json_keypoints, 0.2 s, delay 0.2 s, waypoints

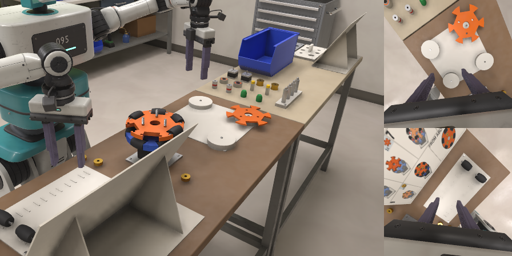R 392 -240 994, 0 1 -100, -89 -45 0, 55. L 409 373 1052, 0 0 -100, 89 -46 0, 87. Base. Camera 1008 -764 1520, -41 78 -48, 87 49 6
{"right": {"points": [391.6, -240.9, 1114.2, 425.1, -223.5, 994.3, 358.2, -257.1, 994.1]}, "left": {"points": [409.1, 372.5, 1172.0, 456.6, 348.3, 1052.0, 361.6, 397.1, 1052.1]}, "base": [0.0, 0.0, 0.000]}

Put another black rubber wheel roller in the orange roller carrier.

{"right": {"points": [396.2, -328.0, 1084.8, 433.2, -321.8, 964.9, 359.4, -333.5, 964.7]}, "left": {"points": [409.4, 372.6, 1171.7, 456.4, 348.0, 1051.6, 362.0, 397.9, 1051.9]}, "base": [0.3, 0.1, 0.000]}
